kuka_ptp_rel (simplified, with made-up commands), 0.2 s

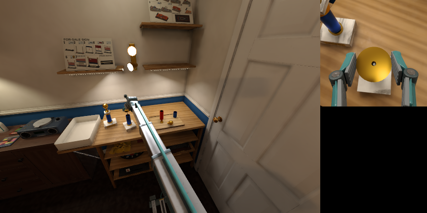R joints -13 99 183 183 12 -53 164, 995 253 231, 66 32 -68, 43 -90 0, 52. Torso joints 618. Camera 43 148 783, 84 -21 -50, -24 -97 0

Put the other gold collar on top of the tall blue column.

PTP_REL {A1 0.01, A2 -0.20, A3 -0.3, A4 -0.3, A5 0.04, A6 0.19, A7 -0.06}
GRIP(42.6)
